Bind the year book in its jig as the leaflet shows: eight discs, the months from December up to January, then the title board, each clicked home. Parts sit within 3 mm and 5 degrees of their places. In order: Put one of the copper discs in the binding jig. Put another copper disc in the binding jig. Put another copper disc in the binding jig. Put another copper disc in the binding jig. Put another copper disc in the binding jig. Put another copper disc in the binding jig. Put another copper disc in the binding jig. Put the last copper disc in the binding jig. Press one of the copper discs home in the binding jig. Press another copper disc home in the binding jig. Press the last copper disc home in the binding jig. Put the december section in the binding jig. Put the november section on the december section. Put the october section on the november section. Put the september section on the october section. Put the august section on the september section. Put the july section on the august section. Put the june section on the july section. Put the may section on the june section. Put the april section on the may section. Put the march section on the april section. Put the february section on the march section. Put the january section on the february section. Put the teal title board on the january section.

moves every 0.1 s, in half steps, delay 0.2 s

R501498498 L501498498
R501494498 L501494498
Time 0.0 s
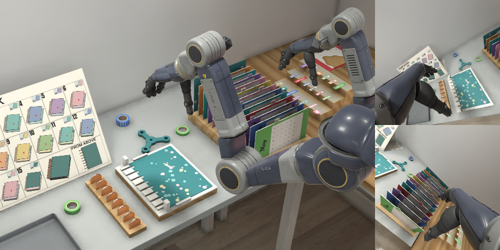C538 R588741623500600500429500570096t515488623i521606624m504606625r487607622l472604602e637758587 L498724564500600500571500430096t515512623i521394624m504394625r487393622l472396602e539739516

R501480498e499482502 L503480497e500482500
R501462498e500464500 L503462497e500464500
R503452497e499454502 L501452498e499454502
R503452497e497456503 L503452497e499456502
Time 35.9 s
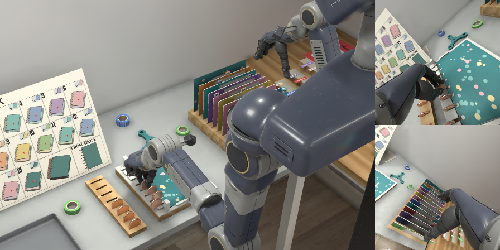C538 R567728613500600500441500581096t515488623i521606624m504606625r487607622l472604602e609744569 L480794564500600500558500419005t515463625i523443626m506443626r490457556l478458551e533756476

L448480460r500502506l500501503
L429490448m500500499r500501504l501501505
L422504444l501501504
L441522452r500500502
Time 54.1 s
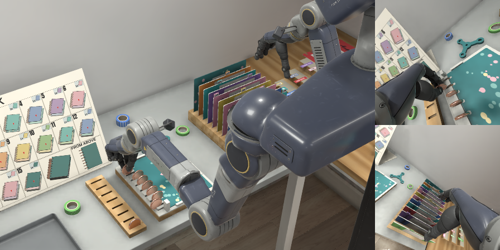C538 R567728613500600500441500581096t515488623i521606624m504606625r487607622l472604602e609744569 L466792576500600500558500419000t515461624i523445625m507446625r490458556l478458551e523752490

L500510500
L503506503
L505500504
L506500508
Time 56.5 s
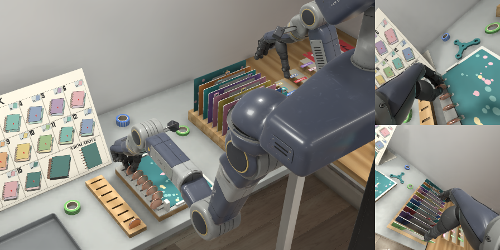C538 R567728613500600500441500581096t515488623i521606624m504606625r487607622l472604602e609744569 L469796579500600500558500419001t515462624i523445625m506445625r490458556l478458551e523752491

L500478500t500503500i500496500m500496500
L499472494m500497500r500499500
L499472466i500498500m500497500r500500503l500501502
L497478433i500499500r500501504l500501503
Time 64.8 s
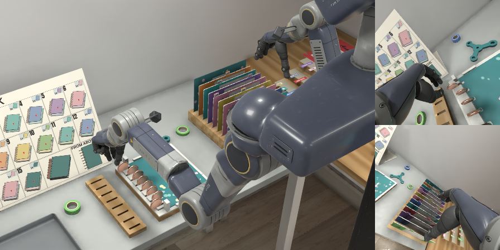C538 R567728613500600500441500581096t515488623i521606624m504606625r487607622l472604602e609744569 L457788579500600500558500419012t515467625i524440626m507440626r490459564l479461559e517748496

Lt514494499i501491501m500495501r500500502
Lt538479491i504458498m500474504r500501516l500501504
Lt547462476i503434485m499444500r496476548l497493529
Lt534450462i501434473m498423482r492425548l487458544
Lt504448457m497436472r492403518l477425524
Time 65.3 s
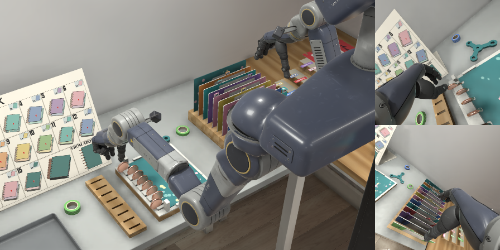C538 R567728613500600500441500581096t515488623i521606624m504606625r487607622l472604602e609744569 L457788579500600500558500419028t552448617i527399624m507411631r490459587l481462569e517748496

L500498497t495467470i500482484r496421483l484426496
Lt490484487i500497497m499491492r501473486l495462487
Lt497500502i496511510m500508507r501494495l501489492
Lt495513510i491540526m499545522r501524514l502504503
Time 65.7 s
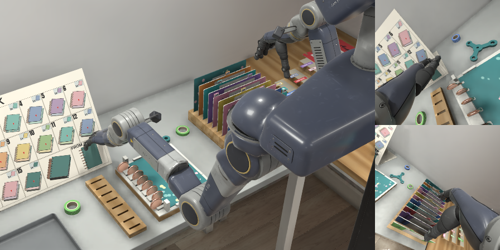C538 R567728613500600500441500581096t515488623i521606624m504606625r487607622l472604602e609744569 L456788579500600500558500419030t561398574i527359599m504349604r482360603l459383591e517748496

Lt489528513i491570526m500589505r503567512l507538513
Lt478540508i496577512m502591466r506592478l515572495
Lt469544498i499550501m503557449r506570452l515569467
Lt476532496i500521497r503529455l504538458
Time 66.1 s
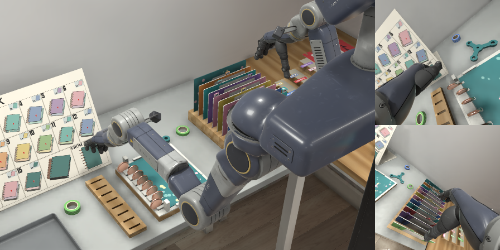C538 R567728613500600500441500581096t515488623i521606624m504606625r487607622l472604602e609744569 L456788579500600500558500419000t547423588i517426629m504439611r487431614l473424603e517748496

Lt485518496i499505499l505508474
Lt494503495i500502500r501501493l504500493
Lt497502496i501505498m500500499r500499496l502499497
Rr500499500 Lr500499497l501500498
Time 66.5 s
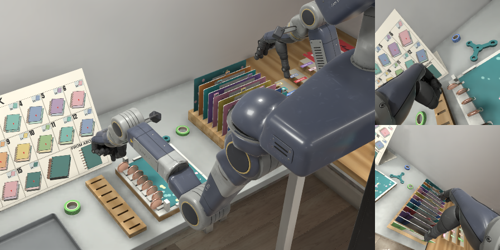C538 R567728613500600500441500581096t515488623i521606624m504606625r487607622l472604602e609744569 L456788579500600500558500419000t523455583i516448626m506456575r490461569l477462562e517748496

Ri501500500m501500500r500480501l501492504
Ri502500500m502500500r501448487l503463506
Ri502500500r502438457l507439486 Li499498501
Rr502459447l506447460
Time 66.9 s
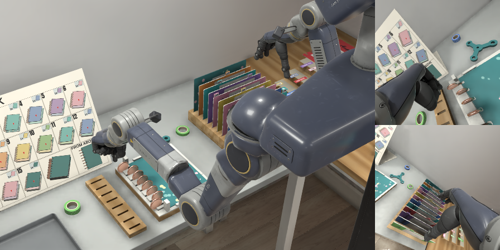C538 R567728613500600500441500581096t515488623i522605624m505606625r488581621l473591608e609744569 L456788579500600500558500419000t521456580i518454624m506456575r490460566l478461560e517748496

Rr502487462l504474456
Rr501499488l500497474
Rr500500498l500500492
R500502500t500504501i500493501m500496500r500500497l500501495 L501500498
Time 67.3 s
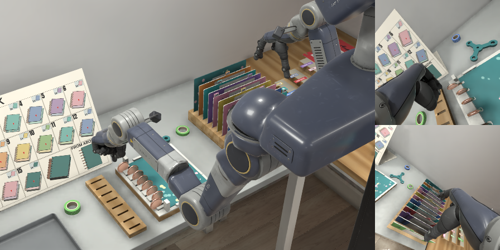C538 R567728613500600500441500581096t515488623i523606624m506606625r490540569l478538565e609744569 L456788579500600500558500419000t521456580i517452625m506456575r490460566l478462560e517748496

R501522511505500504500i500492501m500495500 L503510497
R504542524511500509500i501493501m500495500 L502522494
R506550528512500510500t500507500i501495500m500495500 L504528495
R506550528514502509500i500495500m500495500l501500500 L506524499
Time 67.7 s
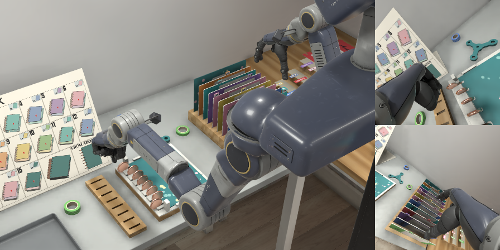C538 R567733617497600504441495581093t515492624i523598625m506601625r490540566l478539560e612748564 L457790578500600500558500419000t521456580i517452625m506456575r490460566l478462560e518749495

R504552527515502510500t500506500i500496500m500495500 L512514504
R501554524512500510500t500506500i500496500m501495500 L515506507
R500546518508500506500t500507500i500495500m501495500 L517500511
R500538513506500502500t500506500m500495500 L517494511
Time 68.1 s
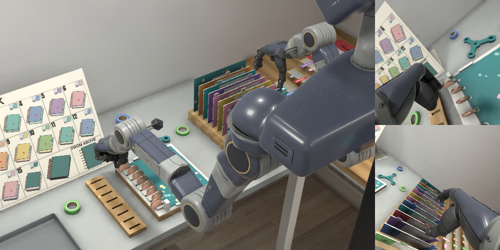C538 R567744623490599513443484580079t515500624i524592626m506595625r490540566l479539560e618753552 L459794579500600500558500419000t521456580i517452625m506456575r490460566l478462560e519749495

R498534509t500506500i500496500m500495500 L512480507
R498530506502500501500t500506500i500495500m500495500 L511472506
R498530506t500505500m500495500 L521480512
R497530503t500505500i500495500m500495500 L532494518
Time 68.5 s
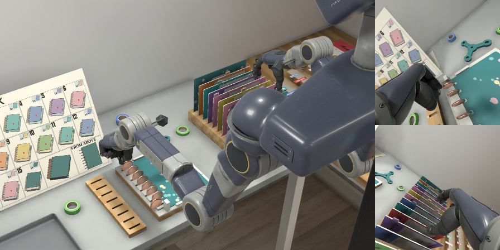C538 R567752626489598515443481580065t515507624i524586625m506589625r490540566l479539560e620755546 L461791581500600500558500419000t521456580i517452625m506456575r490460566l478462560e519749496

R497530503t500505500i500495500m500495500 L523504513
R497530503t500504500i500495500m500495500 L507508504
R497532503t500504500i500495500m500495500 L500512500
R496528502t500504500i500495500m500495500 L498514499
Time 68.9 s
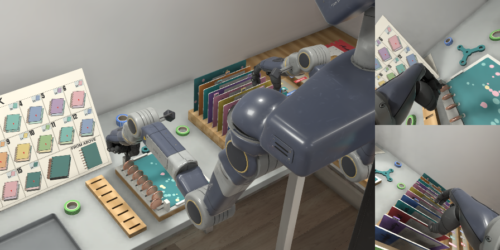C538 R566760627489598515443481580053t515513624i524580625m506583625r490540566l479539560e621756543 L466791584500600500558500419000t521456580i517452625m506456575r490460566l478462560e520749496

R497516500t500504500i500495500m500495500 L500498497
Rt500504500i500495500m500495500 L504490493
Rt500504500i500495500m500495500 L516488477
Ri500495500m500495500 L527492463
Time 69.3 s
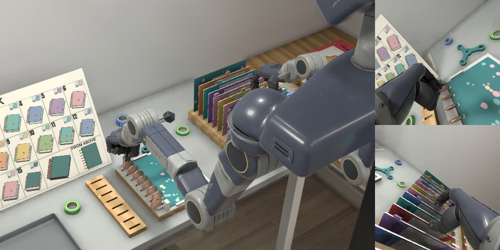C538 R565764628489598516443481580042t515518624i524574626m506576625r490540566l479539560e621756541 L466791584500600500558500419000t521456580i517452625m506456575r490460566l478462560e520749496

R503498497t500503500i500495500m500495500 L521500471
Rt500504500i500494500m500495500 L506504489
Ri500494500m500495500 L500512500
Rt500504500i500494500m500495500 L499514502
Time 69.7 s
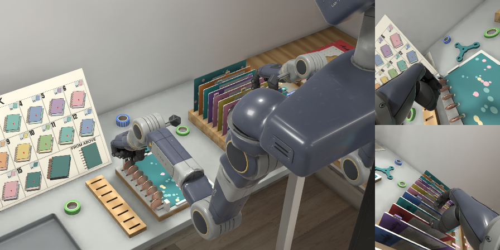C538 R565764628489598516443481580032t515522624i524567626m506570625r490540566l479539560e621756541 L470791579500600500558500419000t521456580i517452625m506456575r490460566l478462560e524752491

Rt500504500i500494500m500495500 L500500500
Rt500504500i500494500m500495500 L505490494
Rt500504500i500495500m500495500 L516488477
Rt500504500m500495500 L526490462
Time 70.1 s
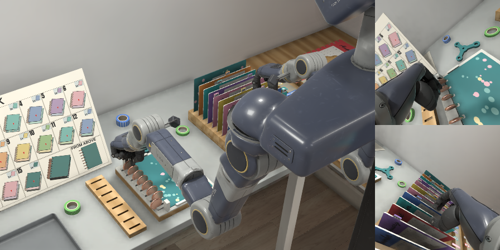C538 R565764628489598516443481580020t515526624i524560626m506564625r490540566l479539560e621756541 L470791579500600500558500419000t521456580i517453624m506456575r490460566l478462560e524752491

Rt500504500m500495500 L521498471
Rt499505500m500496500 L506506489
Rt499505500 L500514500
Rt500505500 L499514502
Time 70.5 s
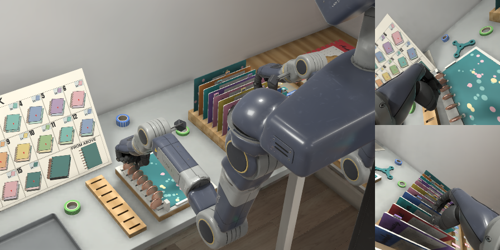C538 R565764628489598516443481580011t515531624i524557626m506558625r490540566l479539560e621756541 L473791574500600500558500419000t521456580i517452624m506456575r490460566l478462560e527754486

Rt500501500i500499500 L500500500
Rt501505499i499497499m500497499r500500499l500500499 L505490494
Rt500502500i500500499m500499500 L517488475
Rt500505499i500498499m500498499 L527492463
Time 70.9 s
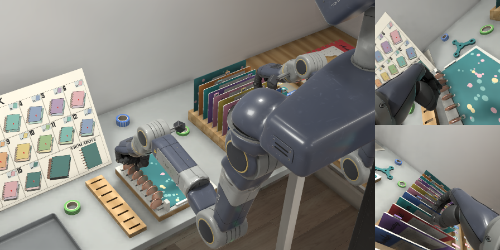C538 R565764628489598516443481580005t515535624i523555625m506556625r490540566l479539560e621756541 L473791574500600500558500419000t521456580i517453624m506456575r490460566l478462560e527754486

Rt500500501i501502500m500501500 L520498472
Rr500500501l500500501 L508504491
L500512500
L499514502
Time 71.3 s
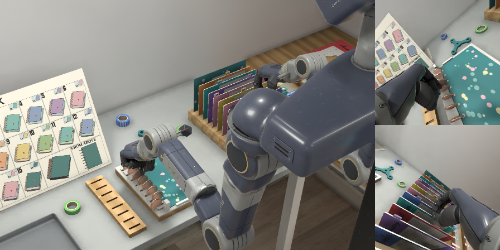C538 R565764628489598516443481580003t515538625i524556625m506555625r490540566l479539559e621756541 L477791569500600500558500419000t521456580i517452624m506456575r490460566l478462560e531755481

L500502497
L503492497
L501492498
hold
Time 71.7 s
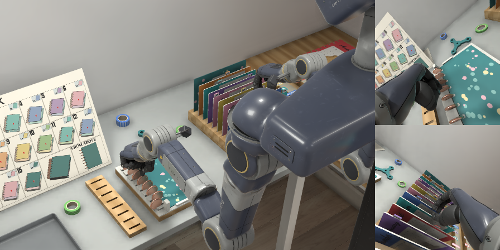C538 R565764628489598516443481580004t515537625i524556625m506556625r490540566l479539560e621756542 L477791569500600500558500419000t521456580i517453624m506456575r490460566l478462560e530755482

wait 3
R503498497
hold
hold
R500498497
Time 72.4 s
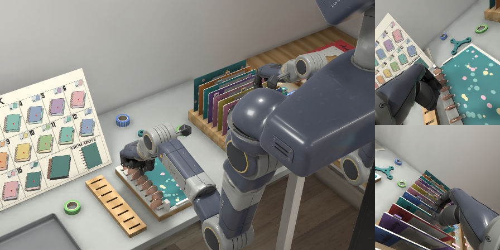C538 R565764628489598516443481580004t515537625i524556625m506556625r490540566l479539560e621756541 L477791569500600500558500419000t521456580i517452624m506456575r490460566l478462560e530755482

hold
L502498494
L516496477
L526496462
L521500471
L509506489
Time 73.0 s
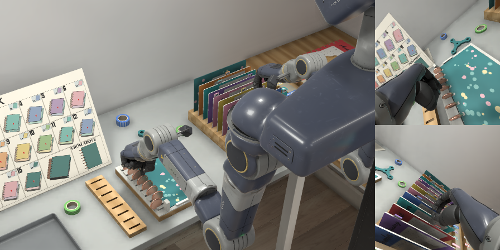C538 R565764628489598515443481580004t515537625i524556625m506556625r490540566l479539560e621756541 L479790566500600500558500419000t521456580i517452624m506456575r490460566l478462560e533756477

L501514498
L499516502
L500500500
L504488493
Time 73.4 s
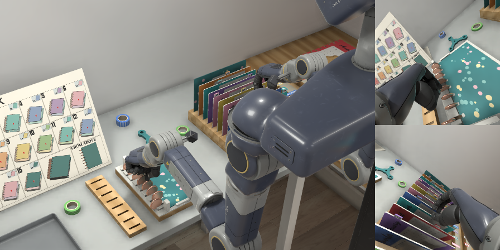C538 R565764628489598516443481580004t515537625i524556625m506556625r490540566l479539560e621756541 L480792564500600500558500419000t521456580i517453624m506456575r490460566l478462560e534756476

L516488477
L526492462
L520500472
L508506491
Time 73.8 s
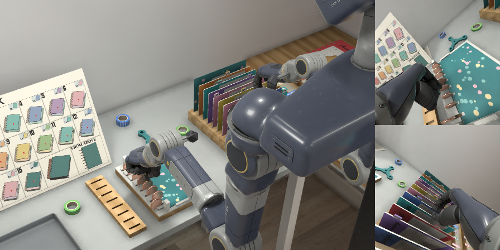C538 R565764628489598515443481580004t515537625i524556625m506556625r490540566l479539560e621756541 L483791561500600500558500419000t521456580i517452624m506456575r490460566l478462560e537757472

L500512500
L499514502
L500500500
L504490493
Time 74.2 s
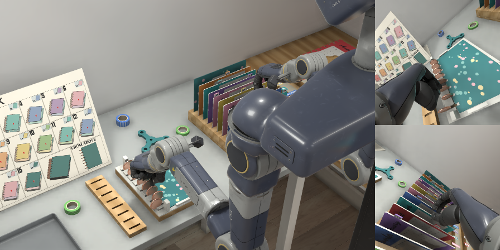C538 R565764628489598516443481580004t515537625i524556625m506556625r490540566l479539560e621756541 L484792559500600500558500419000t521456580i517453624m506456575r490460566l478462560e537757471

L516488477
L526492462
L520498472
L508504491
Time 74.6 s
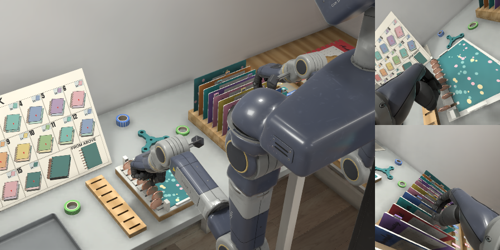C538 R565764628489598515443481580004t515537625i524556625m506556625r490540566l479539560e621756541 L486791556500600500558500419000t521456580i517452624m506456575r490460566l478462560e540757467

L500512500
L500516500
L498500499
L504488493
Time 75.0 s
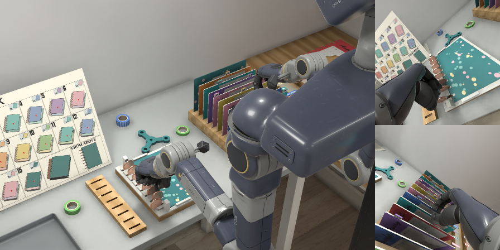C538 R565764628489598516443481580004t515537625i524556625m506556625r490540566l479539560e621756541 L488792554500600500558500419000t521456580i517453624m506456575r490460566l478462560e541756466

L516488477
L527492463
L520500472
L508506491
